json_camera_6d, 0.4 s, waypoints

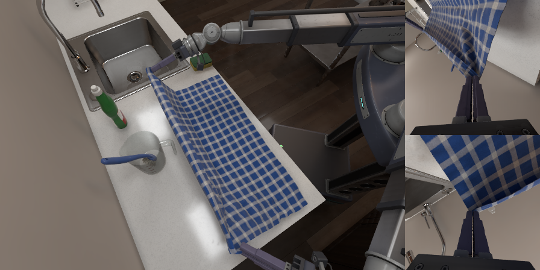R -177 -246 722, -88 46 14, 14 52 -84, 2. L 101 271 462, -84 -24 49, -3 92 40, 2. Camera 1623, -2 -44 -90
{"right": {"position": [-0.177, -0.246, 0.722], "rotation": [0.462, 0.718, 0.521, 0.135, 0.524, -0.841], "gripper": 0.002}, "left": {"position": [0.101, 0.271, 0.462], "rotation": [0.539, -0.323, 0.778, -0.028, 0.916, 0.400], "gripper": 0.002}}

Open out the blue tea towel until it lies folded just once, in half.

{"right": {"position": [-0.226, -0.223, 0.713], "rotation": [0.461, 0.718, 0.521, 0.135, 0.524, -0.841], "gripper": 0.001}, "left": {"position": [0.053, 0.294, 0.453], "rotation": [0.537, -0.324, 0.779, -0.024, 0.917, 0.398], "gripper": 0.003}}
